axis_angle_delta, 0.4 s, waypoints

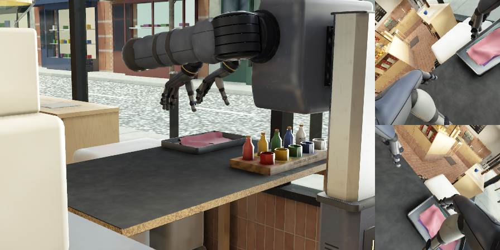R 656 -213 202, 0 0 -100, 89 45 0, 96, tips 15 -12 123, 21 106 124, 4 107 125, -13 107 122, -28 104 103. L 591 -17 202, -3 -1 -100, -99 -12 4, 96, tips 15 12 123, 21 -106 124, 4 -106 126, -13 -107 121, -28 -103 103. Base. Camera -785 1033 430, 78 -61 -17, -62 -79 0

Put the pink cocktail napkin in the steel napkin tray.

right position: 0.0 -0.1 0.0; rotation: 0.55 -0.41 -0.73 0.8; thumb: 0.0 0.0 0.0; index: 0.0 0.0 0.0; middle: 0.1 0.0 -0.1; ring: 0.0 0.0 0.0; little: 0.0 0.1 0.0
left position: 0.0 -0.1 0.0; rotation: 0.05 -0.21 -0.98 0.8; thumb: 0.0 -0.1 0.0; index: 0.0 0.1 0.1; middle: 0.0 0.0 0.0; ring: 0.0 0.0 0.0; little: 0.0 -0.2 -0.1
base: -7.9 -0.3 5.0
